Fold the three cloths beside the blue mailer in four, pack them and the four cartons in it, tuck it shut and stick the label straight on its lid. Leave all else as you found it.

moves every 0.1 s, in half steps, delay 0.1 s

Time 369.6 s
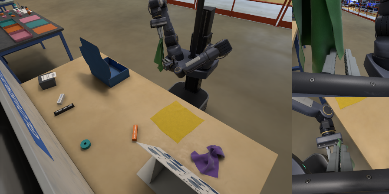C545 R520632530517582445405500470002e526602637 L526684542457509590590500543010e617636492

L498500501498500501495
L498500501
L498498501500500500500
hold
hold
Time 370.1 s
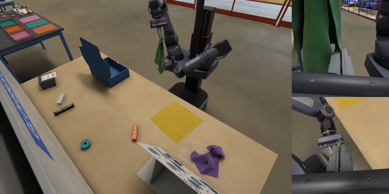C545 R520633530517582445405500470002e526602637 L525684542457509590590500543002e616636492

hold
hold
hold
hold
hold
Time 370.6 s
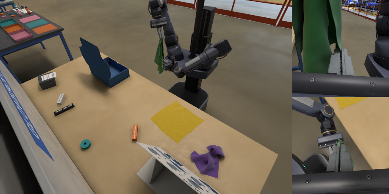C545 R520632530517582445405500470002e526602637 L525684542457509590590500543002e616637492

hold
hold
hold
hold
hold
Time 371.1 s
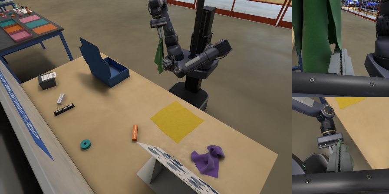C545 R520632530517582445405500470002e526602637 L525684542457509590590500543002e616637492

hold
hold
hold
hold
hold
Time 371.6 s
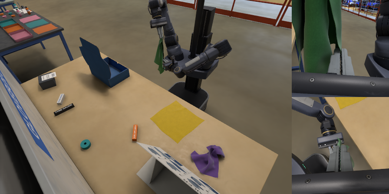C545 R520632530517582445405500470002e526602637 L525684542457509590590500543002e616637492

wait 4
R501500502500502500500
R499502503500504500500 L503500497497500499500
R499502503500508500500 L508500491495498497500
R497504503502512499500 L511500488492498496500
R496508506503514501500 L514500485490498495500
